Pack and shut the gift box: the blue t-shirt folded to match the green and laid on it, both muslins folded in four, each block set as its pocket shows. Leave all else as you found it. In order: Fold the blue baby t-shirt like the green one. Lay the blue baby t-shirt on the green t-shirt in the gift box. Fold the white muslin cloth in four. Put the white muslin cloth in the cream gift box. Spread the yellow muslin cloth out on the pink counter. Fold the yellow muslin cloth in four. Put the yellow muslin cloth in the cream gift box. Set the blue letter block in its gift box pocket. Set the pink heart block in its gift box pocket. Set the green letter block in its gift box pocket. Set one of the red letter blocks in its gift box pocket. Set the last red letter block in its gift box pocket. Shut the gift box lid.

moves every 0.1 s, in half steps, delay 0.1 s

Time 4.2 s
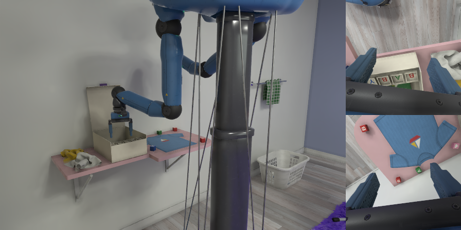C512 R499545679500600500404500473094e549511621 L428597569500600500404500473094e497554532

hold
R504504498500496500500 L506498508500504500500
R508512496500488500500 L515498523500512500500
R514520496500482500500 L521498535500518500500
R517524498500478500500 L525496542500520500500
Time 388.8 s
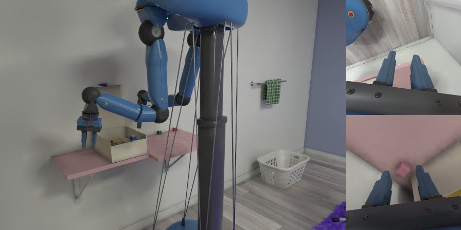C512 R437613676485599497514500401045e514556636 L405590507484598511402485487030e482559535

R492508504500472503503
R492510504500474503500
R490510502500474503500
R489512501502474501500
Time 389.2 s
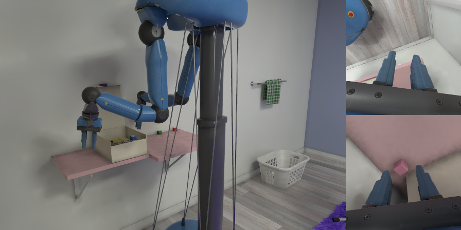C512 R435616677483598493535500406047e512555638 L405590507484598511402485487030e482559535

R487516500500472500500
R487518500499474502500
R486516501499476502500
R484516500500476500500
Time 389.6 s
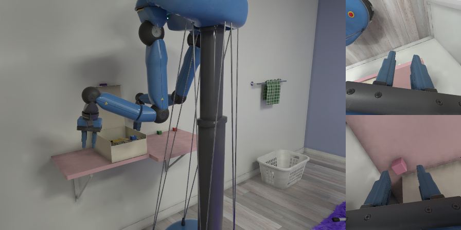C512 R431620677484598490553500415048e507553640 L405590507484598511402485487030e482559535

R484516500500476500500
R487516497499480502500
R488514498500482503500
R491510498502484501500
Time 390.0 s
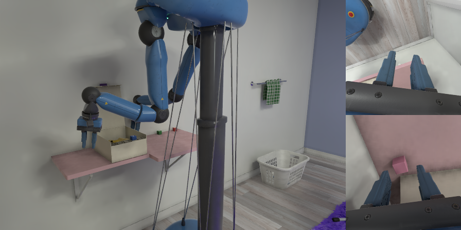C512 R428624677486598487567499426048e503550643 L405590507484598510402485487030e482559535

R493508499500488500500
R497504497500494500500
hold
R501498498
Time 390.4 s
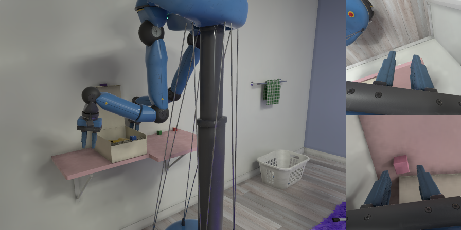C512 R426625677487598486572500431048e501549644 L405590507484598510402485487030e482559535

hold
R500500500
R500506500
R500514500500498500497
R498520499
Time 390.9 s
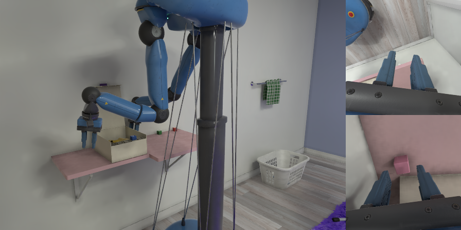C512 R426627677487598486573500431048e500549644 L405590507484598511402485487030e482559535

R498524499
R497522500
R496520499
R498518496
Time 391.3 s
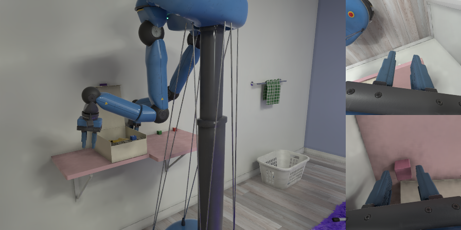C512 R425632677487598486573500431045e497547646 L405590507484598511402485487030e482559535

R501516496
R500514497
R500514497
R500510497
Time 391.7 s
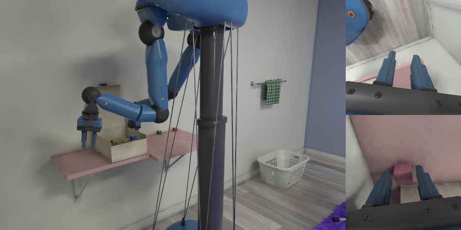C512 R424636677487598486573500431045e495546647 L405590507484598511402485487030e482559535

R501506498
R501502498
R501500498
R501498498500500500492
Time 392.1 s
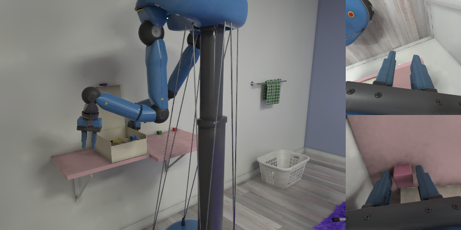C512 R424637677487598486573500431045e495546647 L405590507484598511402485487030e482559535

hold
hold
hold
R503500500500500500494
hold
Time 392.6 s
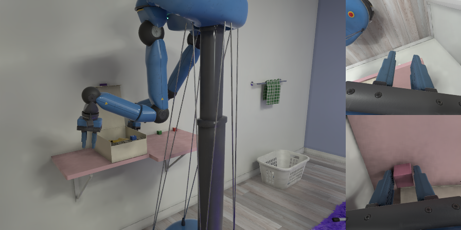C512 R424637677487598486573500431031e495545647 L405590507484598511402485487030e482559535

hold
R501498498502500501493
hold
hold
